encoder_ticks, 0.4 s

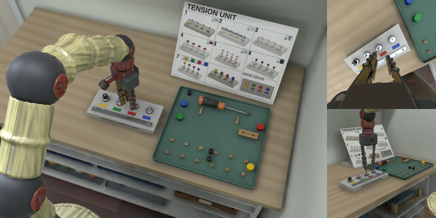R joints -18 8 31 92 1 48 29, 551 171 95, 0 1 -100, -21 -98 -1, 29. Torso joints 141. Camera 35 -401 1153, 44 35 -83, 60 -80 -3
1846,2144,2402,3097,2060,2593,2377,29,141

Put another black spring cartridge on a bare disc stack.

1966,2118,2411,3127,2052,2581,2124,29,141
